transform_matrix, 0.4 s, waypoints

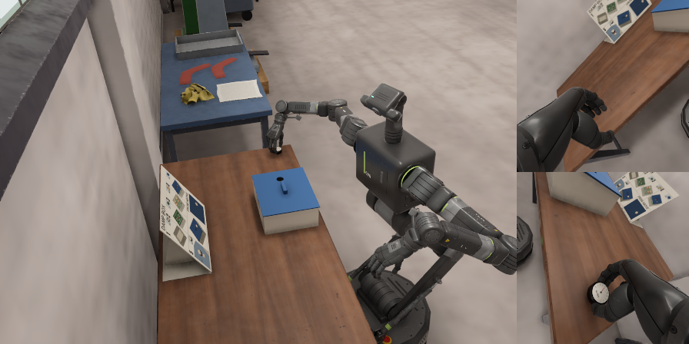R 181 -705 29, 0 0 -100, 85 53 0, 40, tips 15 18 124, 24 73 125, 6 73 125, -10 41 62, -21 40 55. L 308 387 215, 0 0 -100, -90 44 0, 40, tips 15 -19 125, 21 -74 125, 4 -75 125, -12 -75 121, -28 -76 109. Base. Camera 1015 1189 1356, -29 -76 -58, -91 40 -7
right matrix: -0.526 0.850 -0.001 0.181 0.850 0.526 -0.001 -0.705 0.000 -0.001 -1.000 0.029; gripper: 0.040; thumb: 0.015 0.018 0.124; index: 0.024 0.073 0.125; middle: 0.006 0.073 0.125; ring: -0.010 0.041 0.062; little: -0.021 0.040 0.055
left matrix: -0.438 -0.899 -0.001 0.308 -0.899 0.438 -0.001 0.387 0.001 0.000 -1.000 0.215; gripper: 0.040; thumb: 0.015 -0.019 0.125; index: 0.021 -0.074 0.125; middle: 0.004 -0.075 0.125; ring: -0.012 -0.075 0.121; little: -0.028 -0.076 0.109
base: 0.000 0.000 0.000

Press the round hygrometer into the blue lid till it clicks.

right matrix: -0.526 0.850 -0.001 0.181 0.850 0.526 -0.001 -0.704 0.000 -0.001 -1.000 0.067; gripper: 0.026; thumb: 0.017 0.043 0.118; index: 0.022 0.060 0.122; middle: 0.006 0.059 0.121; ring: -0.010 0.041 0.057; little: -0.021 0.040 0.052
left matrix: -0.438 -0.899 -0.001 0.308 -0.899 0.438 -0.002 0.387 0.002 0.000 -1.000 0.215
